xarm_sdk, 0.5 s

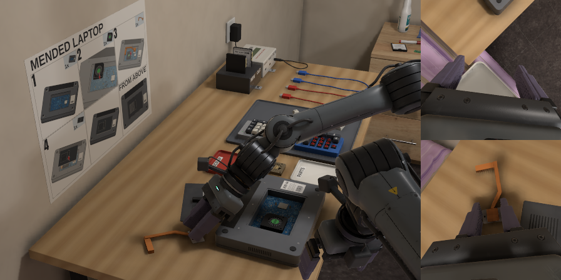R 711 115 26, 53 45 -72, 64 -76 0, 36. L 390 231 130, 23 -27 -94, -81 -59 -3, 94. Camera 312 979 797, 33 -80 -50, -92 -38 0
right.set_servo_cartesian([710.7, 114.8, 26.5, -179.7, -43.6, 39.9])
right.set_gripper_position(323)
left.set_servo_cartesian([389.9, 231.4, 130.1, -178.1, -20.7, -54.4])
left.set_gripper_position(850)

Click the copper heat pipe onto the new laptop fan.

right.set_servo_cartesian([710.9, 114.3, 23.3, -179.8, -43.6, 40.0])
right.set_gripper_position(0)
left.set_servo_cartesian([390.3, 231.2, 130.3, -178.1, -20.7, -54.4])
